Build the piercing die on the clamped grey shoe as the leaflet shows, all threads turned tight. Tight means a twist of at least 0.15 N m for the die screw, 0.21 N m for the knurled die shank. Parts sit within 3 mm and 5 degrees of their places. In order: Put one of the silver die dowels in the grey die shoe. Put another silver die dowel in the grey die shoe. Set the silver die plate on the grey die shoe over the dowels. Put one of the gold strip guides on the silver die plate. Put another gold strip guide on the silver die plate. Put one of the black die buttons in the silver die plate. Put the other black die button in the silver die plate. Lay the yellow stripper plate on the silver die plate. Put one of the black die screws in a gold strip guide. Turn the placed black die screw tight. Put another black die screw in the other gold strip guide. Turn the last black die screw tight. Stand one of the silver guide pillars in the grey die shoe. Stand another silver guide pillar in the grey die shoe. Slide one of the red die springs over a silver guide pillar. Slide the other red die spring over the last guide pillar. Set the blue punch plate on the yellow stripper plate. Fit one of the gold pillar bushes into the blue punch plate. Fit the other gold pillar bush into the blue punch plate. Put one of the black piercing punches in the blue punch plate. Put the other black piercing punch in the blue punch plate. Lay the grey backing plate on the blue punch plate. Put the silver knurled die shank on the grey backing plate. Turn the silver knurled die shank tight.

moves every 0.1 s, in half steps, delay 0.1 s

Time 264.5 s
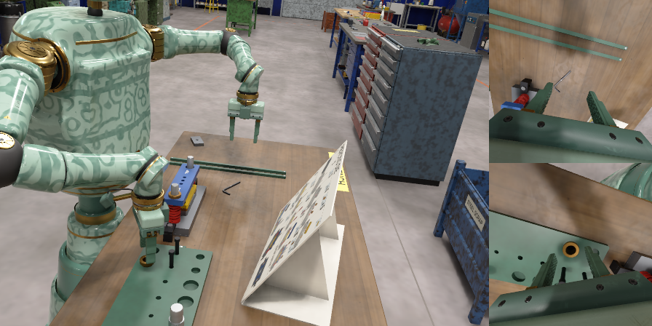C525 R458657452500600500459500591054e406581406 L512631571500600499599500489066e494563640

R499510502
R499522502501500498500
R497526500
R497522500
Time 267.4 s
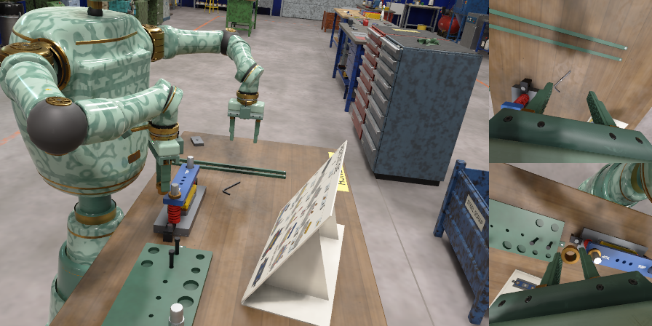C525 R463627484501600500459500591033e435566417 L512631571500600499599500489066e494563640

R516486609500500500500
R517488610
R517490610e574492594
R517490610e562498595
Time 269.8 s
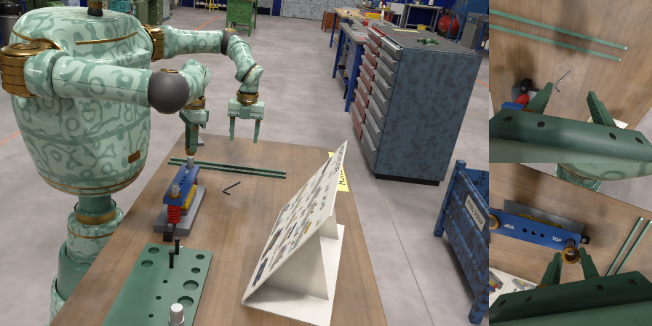C525 R472629541500600500459500591033e466565469 L512631571500600499599500489066e494563640

R498510499
R500510500
R500510500
R500510500e498516499
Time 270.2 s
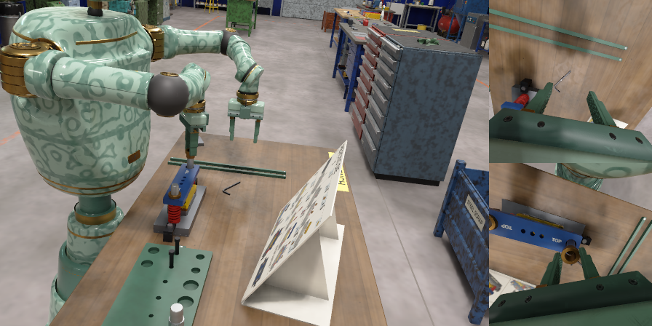C525 R472632541500600500459500591033e466567469 L512631571500600499599500489066e494563640

R498510499
R497510500
R498510499
R500510500
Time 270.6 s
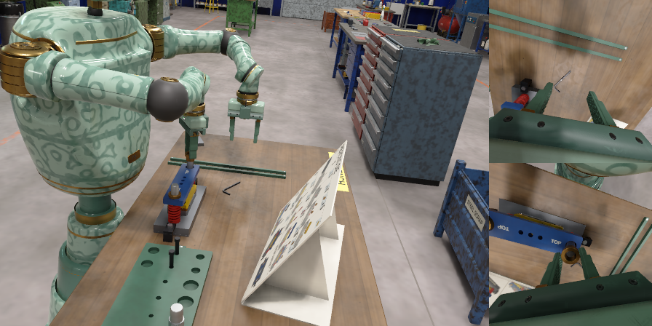C525 R472634541500600500459500591033e466570469 L512631571500600499599500489066e494563640

R500512500
R497512500
R497510500
R499510502500498500500
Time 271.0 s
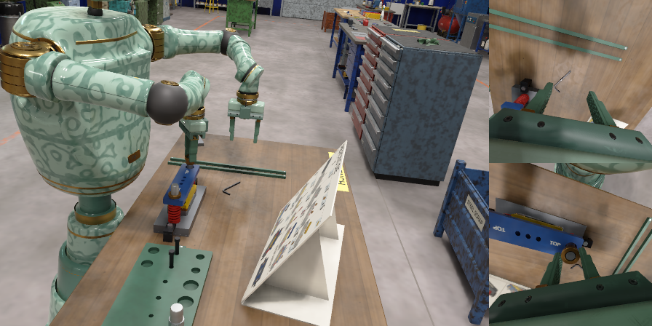C525 R472637541500600500459500591033e466572469 L512631571500600499599500489066e494563640

R500510500500494500500
R498510499500484500500
R498510499500472500500
R498510499500464500500
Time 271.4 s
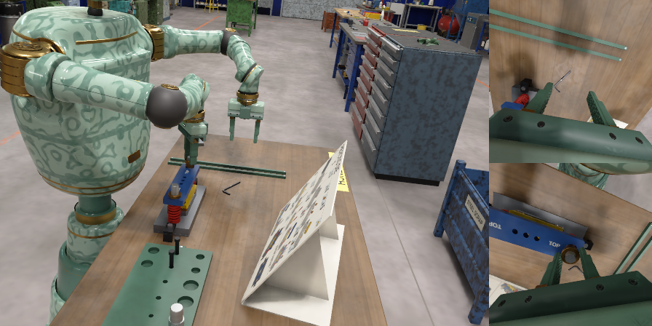C525 R472639541500600500448500586033e465574469 L512631571500600499599500489066e494563640

R500510500500464500500
R501512498500466500500
R500512497500468500500
R500510497500478500500
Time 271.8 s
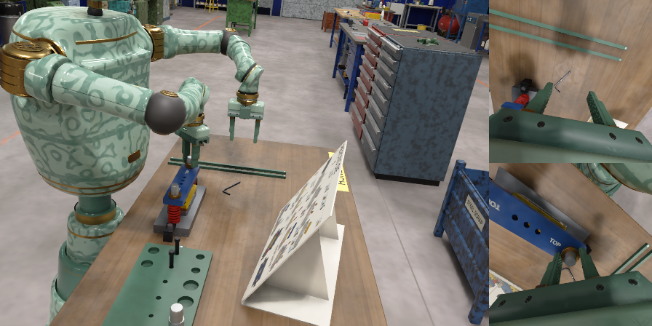C525 R472641541499600500430499572033e465577469 L512631571500600499599500489066e494563640

R501510498
R501510498
R501512498
R500514497500500500500
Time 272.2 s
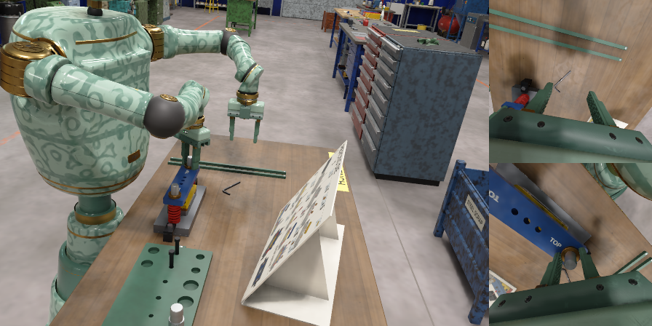C525 R472643541500600500425500567033e464579470 L512630571500600499599500489066e494563640

R500500500
R501500498
hold
hold
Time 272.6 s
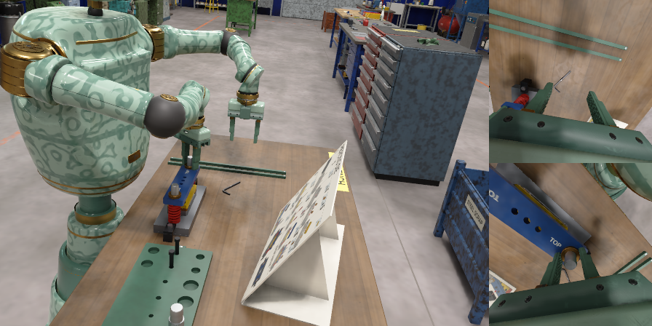C525 R472643541499600501425499566033e464579469 L512631571500600499599500489066e494563640

hold
hold
R501500498500500500510
hold
R500500497
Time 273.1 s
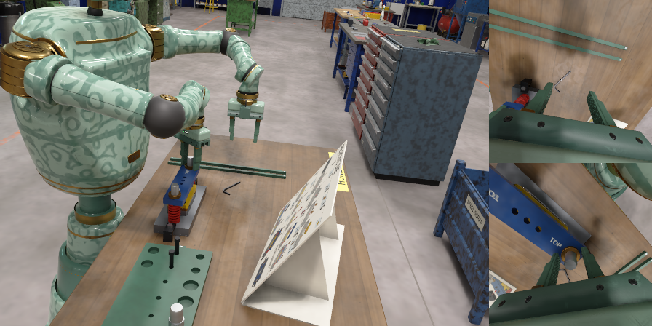C525 R473643541499600501425499566043e464579469 L512631571500600499599500489066e494563640

hold
hold
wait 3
R498478499
R499454494
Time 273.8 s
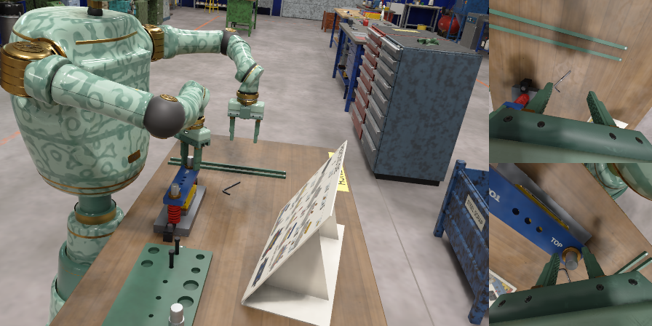C525 R472641541499600501425499566043e464578469 L512631571500600499599500489066e494563640

R500440467
R501440434500502500496
R499456408500512500500e480466413
R500476393500522500500e469480401
